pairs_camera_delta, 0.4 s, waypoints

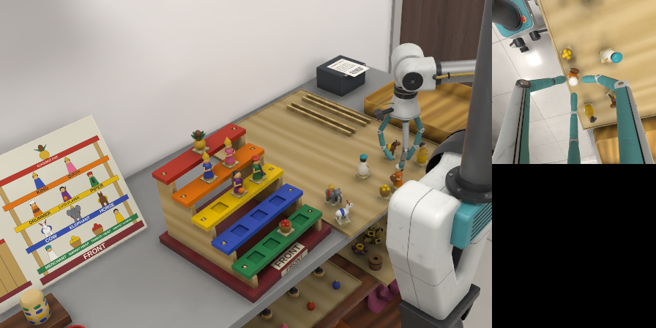R 424 -14 1556, 9 81 58, 8 -58 81, 37, tips 0 -25 200, 21 12 199, -22 12 199. Base. Camera 1028, -9 -81 -57

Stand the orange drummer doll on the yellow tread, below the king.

position x=+4 y=+25 z=+17 rotation rx=+0.0 ry=+0.7 rz=-0.1 thumb thumb_x=+0 thumb_y=+0 thumb_z=+0 index index_x=+0 index_y=+0 index_z=+0 middle middle_x=+0 middle_y=+0 middle_z=+0 | base forward=+0 left=+0 turn_left=+0.0
